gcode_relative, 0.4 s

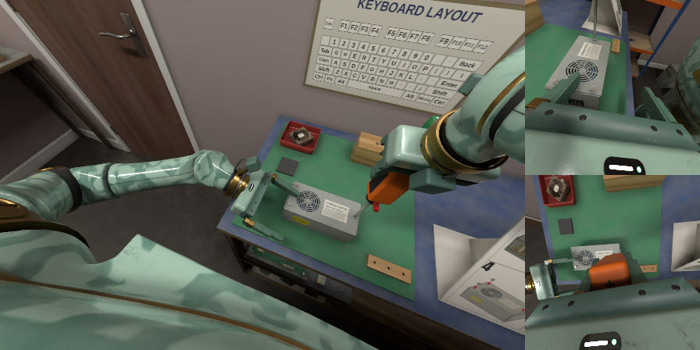R 404 -105 1061, 34 6 -94, 14 -99 -1, 42. L 335 49 905, 0 -92 -40, -100 1 -2, 109. Base. Camera 136 28 1348, 52 22 -82, 39 -92 0

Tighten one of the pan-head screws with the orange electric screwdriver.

T1 G91 G1 X0.0 Y0.0 Z0.0 A0.0 B0.0 C0.0 S32.0
T2 G91 G1 X-0.4 Y0.3 Z-1.8 A0.2 B0.1 C0.1 S109.3
